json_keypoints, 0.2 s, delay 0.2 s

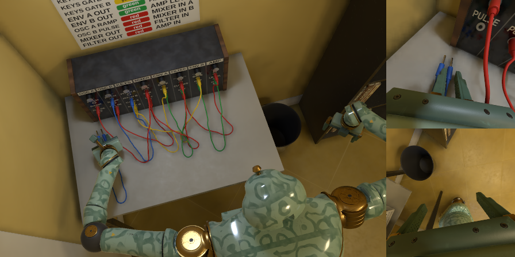R 415 -434 802, 0 -1 -100, -66 -75 1, 110. L 626 513 831, 74 19 -65, 25 -97 0, 18. Base. Camera 34 194 2227, 36 -3 -93, -23 -97 -6
{"right": {"points": [414.9, -433.7, 921.6, 457.6, -385.8, 801.1, 371.5, -483.2, 802.1]}, "left": {"points": [536.9, 490.3, 908.8, 630.4, 494.7, 831.3, 620.6, 532.0, 831.2]}, "base": [0.0, 0.0, 0.000]}

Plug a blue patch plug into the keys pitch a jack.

{"left": {"points": [542.5, 491.3, 892.5, 636.0, 495.7, 815.0, 626.2, 532.9, 814.9]}, "base": [0.1, 0.0, 0.000]}
